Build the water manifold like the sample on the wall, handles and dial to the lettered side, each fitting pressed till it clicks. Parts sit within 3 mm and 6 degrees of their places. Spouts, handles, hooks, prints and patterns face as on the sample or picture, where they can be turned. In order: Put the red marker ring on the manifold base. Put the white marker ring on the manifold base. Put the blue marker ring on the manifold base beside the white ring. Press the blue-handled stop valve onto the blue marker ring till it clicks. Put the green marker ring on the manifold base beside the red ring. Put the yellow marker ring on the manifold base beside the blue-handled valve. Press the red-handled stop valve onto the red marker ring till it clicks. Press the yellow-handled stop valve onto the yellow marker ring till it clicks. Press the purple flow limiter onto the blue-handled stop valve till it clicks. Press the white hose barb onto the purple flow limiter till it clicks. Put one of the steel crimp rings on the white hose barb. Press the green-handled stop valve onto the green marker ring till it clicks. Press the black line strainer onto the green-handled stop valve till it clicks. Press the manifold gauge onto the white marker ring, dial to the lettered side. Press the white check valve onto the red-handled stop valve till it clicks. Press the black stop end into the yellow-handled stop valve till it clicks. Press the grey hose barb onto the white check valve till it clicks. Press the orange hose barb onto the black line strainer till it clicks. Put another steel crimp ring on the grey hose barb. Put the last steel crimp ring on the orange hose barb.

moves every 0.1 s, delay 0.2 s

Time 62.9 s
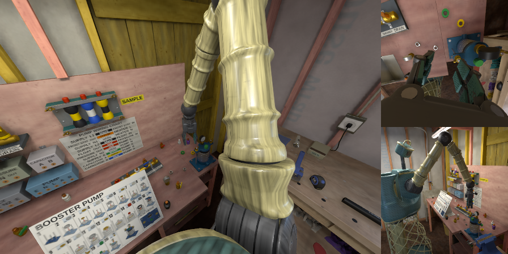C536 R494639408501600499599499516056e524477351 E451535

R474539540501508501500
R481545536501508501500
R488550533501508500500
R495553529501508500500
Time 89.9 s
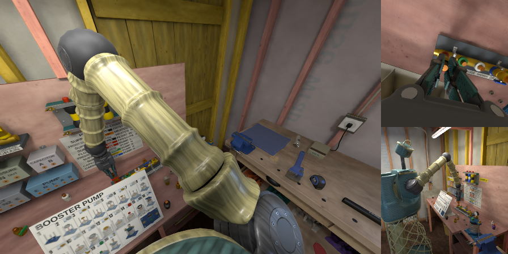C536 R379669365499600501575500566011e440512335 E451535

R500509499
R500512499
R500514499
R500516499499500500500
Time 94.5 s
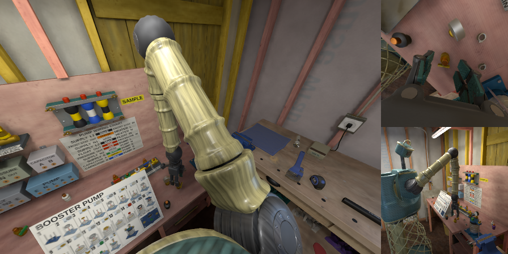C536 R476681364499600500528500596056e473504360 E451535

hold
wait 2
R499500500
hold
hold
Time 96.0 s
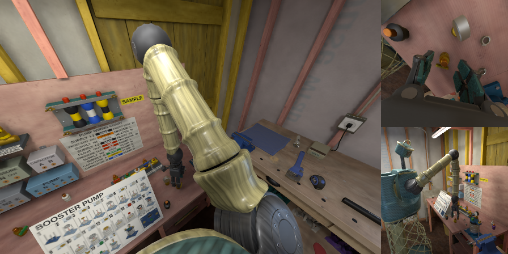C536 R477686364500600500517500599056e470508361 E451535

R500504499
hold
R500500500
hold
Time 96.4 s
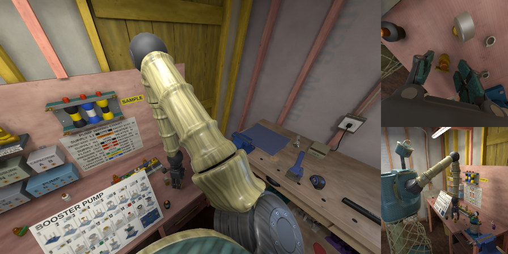C536 R477690364499600500517500599056e466513362 E451535

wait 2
R500500499500500500460
R500500499500500500460
R500499500500500500460
R500499500
hold
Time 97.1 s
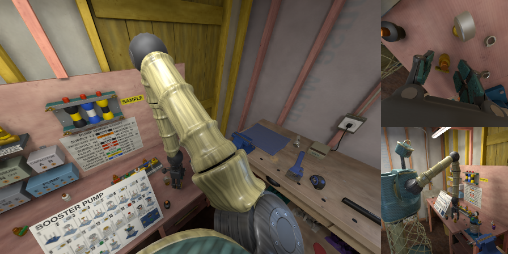C536 R477690364500600500517500599056e466513363 E451535

hold
R499500500500500500460
R500500500500500500474
hold
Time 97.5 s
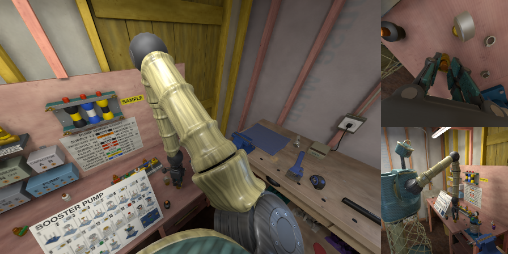C536 R477690364499600500517500599013e467513363 E451535

R500500499
R500496499
R500490499
R497480502
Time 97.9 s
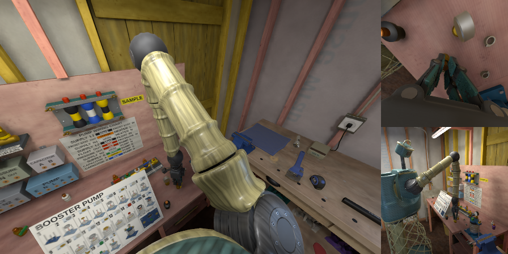C536 R477690364499600500517500599011e466513363 E451535

R492467507500502500500
R483461515500505500500
R472462524500509500500
R464469532500512499500
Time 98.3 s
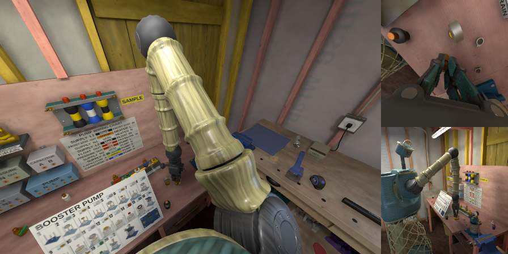C536 R475679367499600500519500598011e474503360 E451535

R459476536500515500500
R456483538500516500500
R456488538500516500500e501508507
R456493539501517500500e494512508
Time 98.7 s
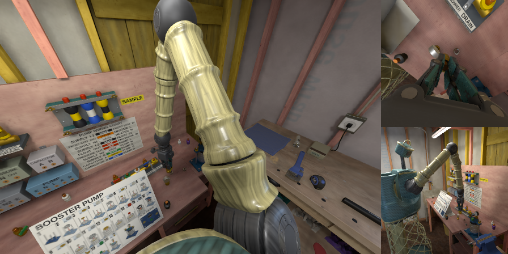C536 R459666381500600500538500592011e489494360 E451535

R455496540501517501500e486516508
R457500537501516501500e481518507
R462504532501515500500
R471506524501513501500
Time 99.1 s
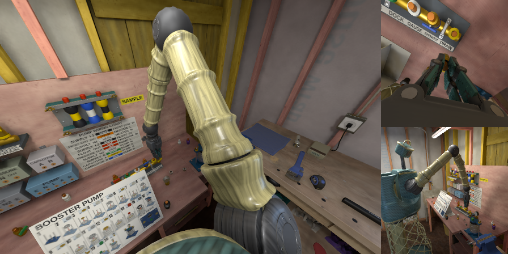C536 R439663398500600499561500579011e486499363 E451535

R483508515501509501500
R493506507501505500500
R498502502
hold
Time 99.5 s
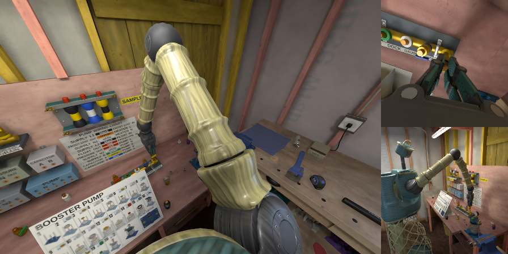C536 R428666408500600500573500568011e479507366 E451535

hold
hold
hold
hold
R501499499
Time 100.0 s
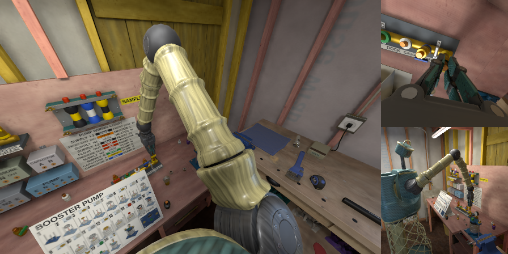C536 R428666408500600500574500567011e477508366 E451535

hold
hold
hold
R500503500
R500506501
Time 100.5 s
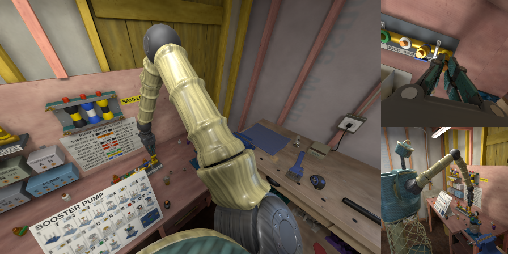C536 R428666408500600500574500567011e477508366 E451535

R500506501
R500505500
R500505499
R500506499
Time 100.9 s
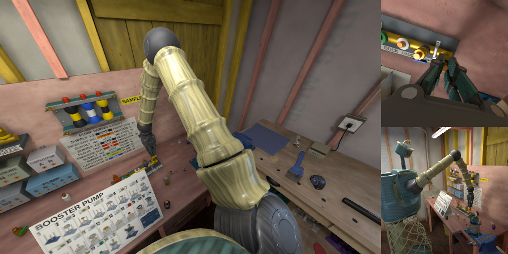C536 R428669408500600500574500567011e477509366 E451535

R500507499
R500509500
R500508500
hold
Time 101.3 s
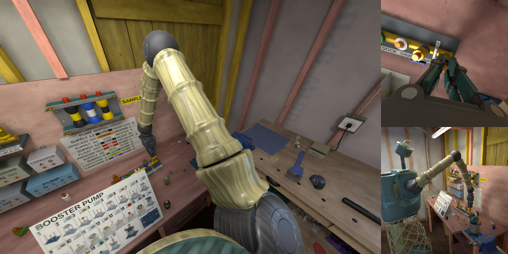C536 R428671408500600500574500567011e475511367 E451535

hold
R500509500
R500513500
R500517500
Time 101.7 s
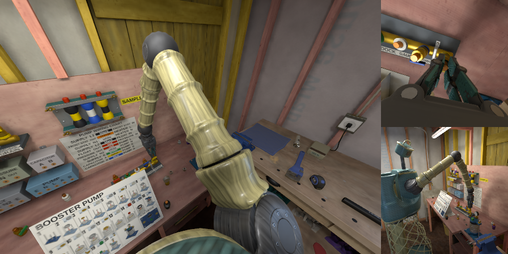C536 R428672409500600500574500567011e475512368 E451535

R500520500
R500517500
R500517500
R500517500
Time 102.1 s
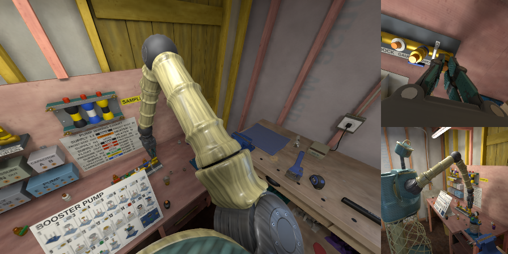C536 R427674409500600501574499567011e473514369 E451535

hold
R500517500
hold
R500516500
R500511500
R500505500
R500501500
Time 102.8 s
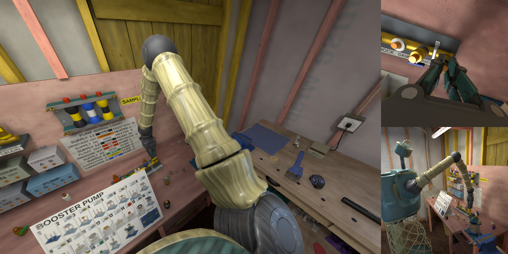C536 R427674409500600501574499567011e473514369 E451535

R500497500
hold
hold
R500497500500500501540
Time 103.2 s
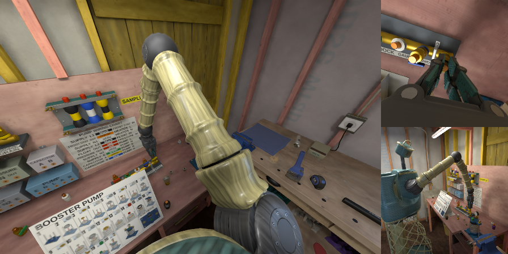C536 R428673408500600500574500567011e475513368 E451535

R500497500500500501540
R500497499500500500540
R500500499500500499526
R499501499
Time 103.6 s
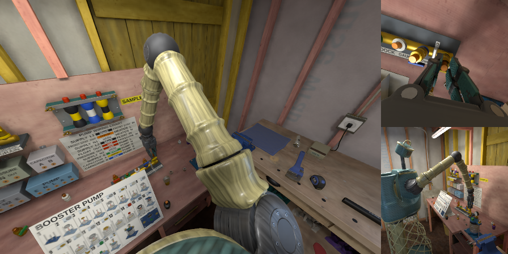C536 R428673409499600500574501567029e476512368 E451535

hold
R500496500
R500489500
R505482504
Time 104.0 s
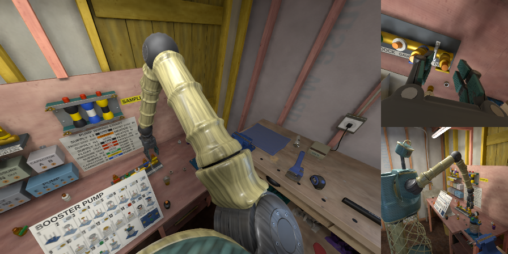C536 R428673408500600500574500567055e475513368 E451535

R514477513
R526480524
R537490536
R543501543e541509524
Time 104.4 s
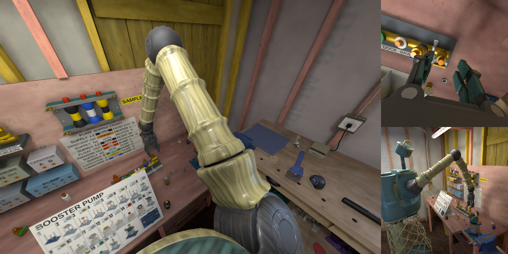C536 R430667410500600500574500567055e480508367 E451535

R544506545e541514525
R544509543e536516523
R543511542e533518521
R542512542e532521520
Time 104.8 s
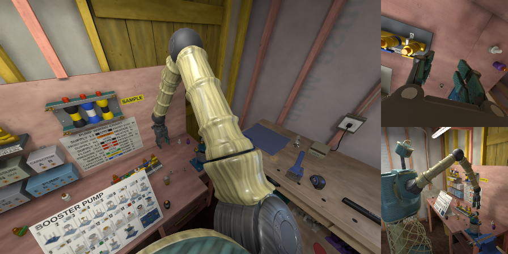C536 R448664429500600500574500567055e497510376 E451535

R544514543e532523519
R544516543e531525518
R543517542e529528517
R539518538e525528515
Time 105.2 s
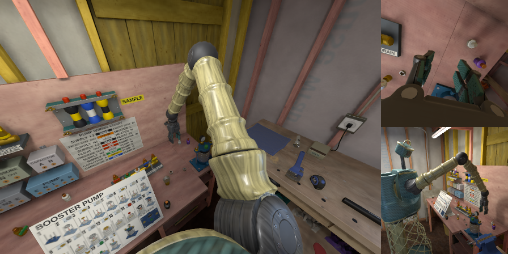C536 R468670448500600500574500568055e512520386 E451535

R534518533e521527513
R524515525501499500500e514523510
R514512515e507516506
R506507506
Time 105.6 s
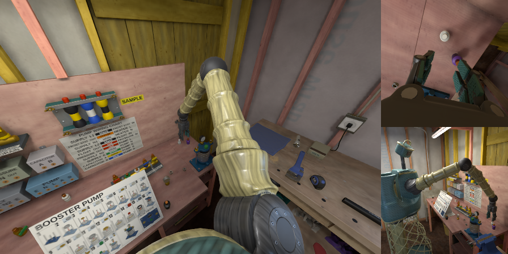C536 R486678466500600499574500567055e524533393 E451535

R502502501
hold
R498499498
hold
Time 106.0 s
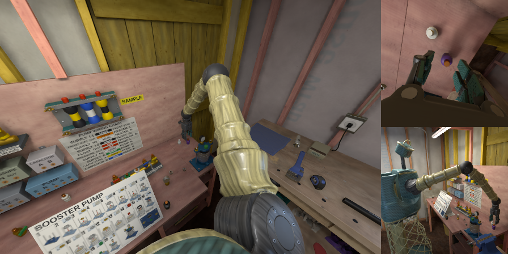C536 R490682470500600500573500568055e526538394 E451535

hold
R504503502
R507507504
R505514502
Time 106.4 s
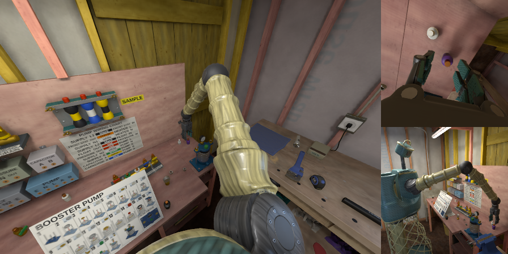C536 R490682470500600500573500568055e526538395 E451535

R501520500
R500523499
R499522499
R500516499
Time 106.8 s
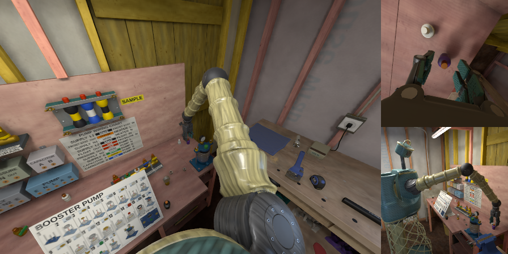C536 R492688471500600500573500568055e526543397 E451535

R500509499
R499503499
hold
hold
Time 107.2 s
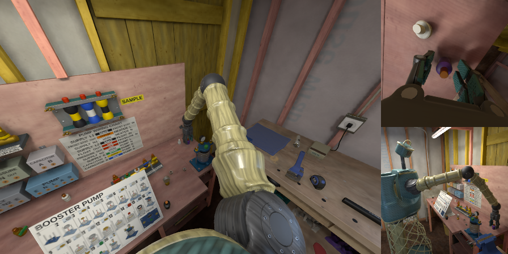C536 R492696471500600500573500568055e524549398 E451535

hold
hold
hold
R499498499
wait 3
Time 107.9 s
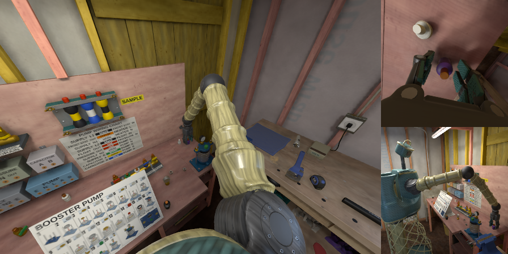C536 R492696471500600500573500568055e524549398 E451535

R500499499500500500460
R500499499500500500460
R500499499500500500460
R500499499500500500460
R500499499500500500490
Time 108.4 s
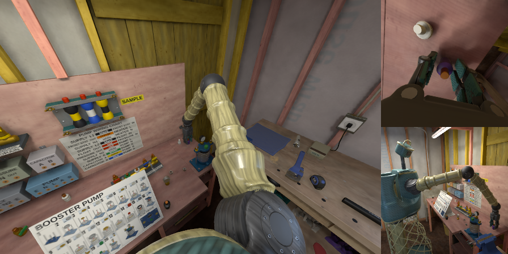C536 R492696471500600500573500568033e524549398 E451535

R500499499500500500490
R499496499500500500490
R498489498
R491482491
R479477480
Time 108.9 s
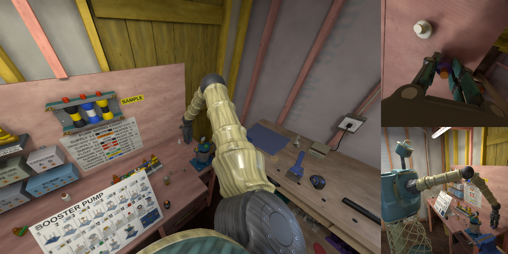C536 R492696471500600500573500568030e525548398 E451535

R468474469
R460472461
R457472457
R456472456
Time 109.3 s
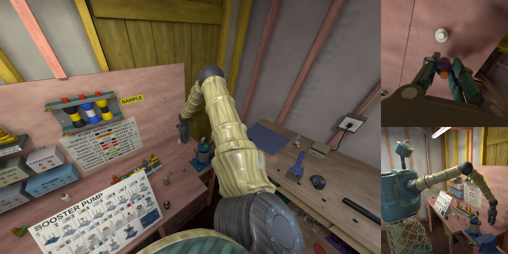C536 R483687463499600500573500568030e519537393 E451535

R456474457e473471481
R455476458e473473480
R456479458e470474478
R455479458e469475476
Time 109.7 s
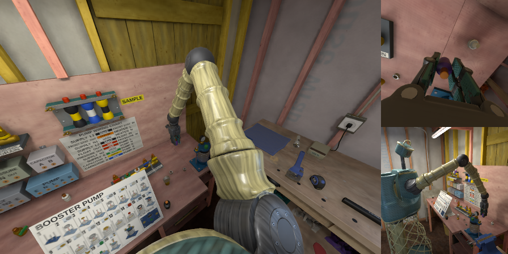C536 R467676447500600501573499568030e507521386 E451535

R454478456500500500500e469477475
R454479455
R455482456
R454484456
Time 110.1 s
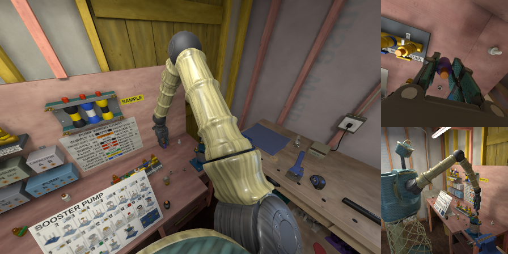C536 R444666425500600501573500568030e492510374 E451535

R456489459
R460495462
R471501472
R484507484
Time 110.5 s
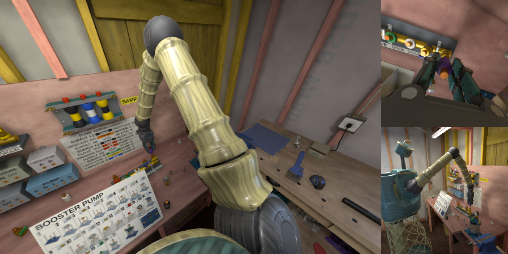C536 R424659406500600501573499568030e477503362 E451535

R493509494
hold
hold
hold
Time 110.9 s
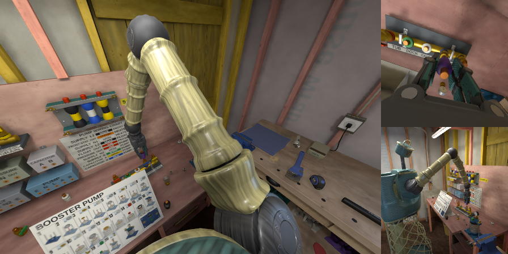C536 R416661398500600500573500568030e469504358 E451535

hold
R500503499
R501506499
R500506499
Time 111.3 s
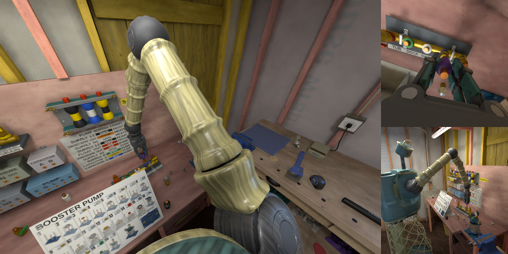C536 R416661398500600500573500568030e469504358 E451535

R501505500
R501506500
R500507499
R499508499
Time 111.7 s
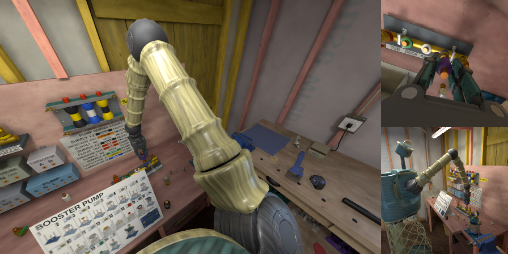C536 R416664398500600500573500568030e468506358 E451535

R500509499
R500510499
R500510499
R500510499
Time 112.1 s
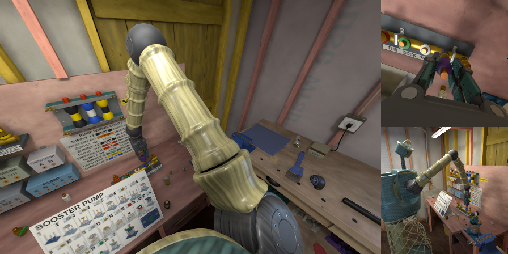C536 R416667397500600500573500568030e467508359 E451535

R500514499
R500515499
R500516499
hold
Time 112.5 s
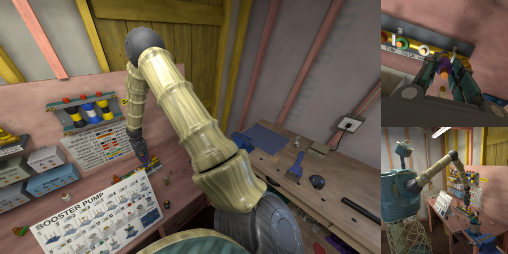C536 R415669398500600501573499568030e465510360 E451535

hold
R500510499
R500504499
R500500499
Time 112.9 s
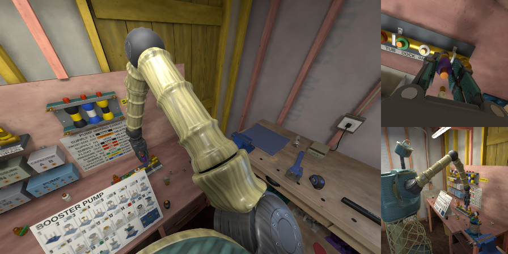C536 R415669398500600501573499568030e465510360 E451535

R500496499
hold
R500496499
hold
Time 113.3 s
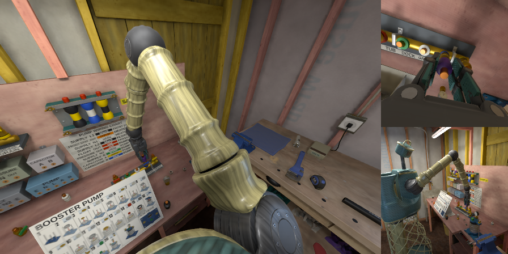C536 R416669397500600500573499568030e466509359 E451535

R501496499
R501496499500501500525
hold
hold
hold
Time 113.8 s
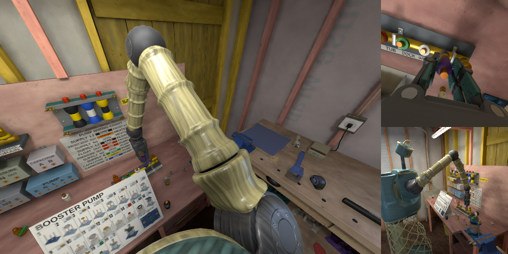C536 R416669397500600500574500568031e466509359 E451535

R499500500
R499494500
R500485500
R503472502
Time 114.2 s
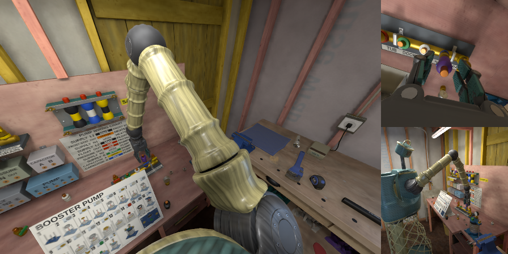C536 R416668397500600500574500567055e467508359 E451535

R507465509e523480497
R519475526e530489510
R531490542
R536503550
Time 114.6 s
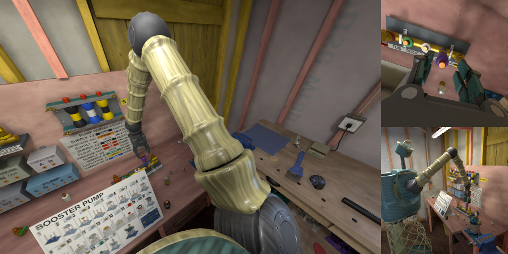C536 R417657399500600501574500567055e473501357 E451535

R537509549
R536512548
R535513547
R536516547
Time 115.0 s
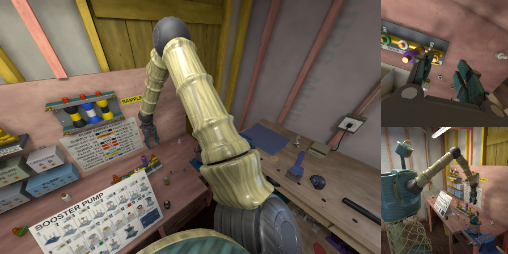C536 R432656419500600500574500567055e486504368 E451535

R536518547
R535520547e527530526
R534522546e527533525
R533524544e522535523
